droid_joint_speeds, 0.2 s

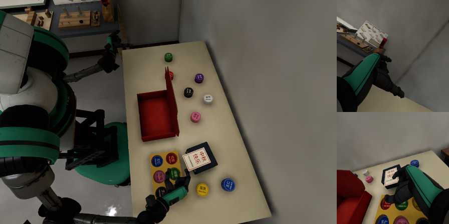R joints 3 35 21 101 87 -59 15, 513 -326 130, 22 84 -50, 97 -22 5, 38, tips 15 10 124, 16 82 125, 6 44 74, -10 41 66, -21 39 60. L joints -20 12 2 142 110 81 -43, 362 434 208, 81 55 -23, 50 -83 -23, 72, tips 15 12 123, 16 -105 124, 6 -44 74, -10 -40 66, -21 -39 60. Torso joints 238. Base. Camera 455 -387 854, 9 43 -90, 98 -19 1

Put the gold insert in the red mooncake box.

[-0.07, 0.24, -0.14, 0.09, -0.28, -0.10, -0.13, 0.77, 0.000, 0.027, 0.000, 0.000, -0.035, 0.000, 0.000, 0.000, 0.000, 0.000, 0.000, 0.000, 0.000, 0.000, 0.000, 0.00, 0.00, 0.00, 0.00, 0.00, 0.00, 0.00, 0.25, 0.000, 0.000, 0.000, 0.000, 0.000, 0.000, 0.000, 0.000, 0.000, 0.000, 0.000, 0.000, 0.000, 0.000, 0.000, 0.000, 0.000, 0.000, 0.00]
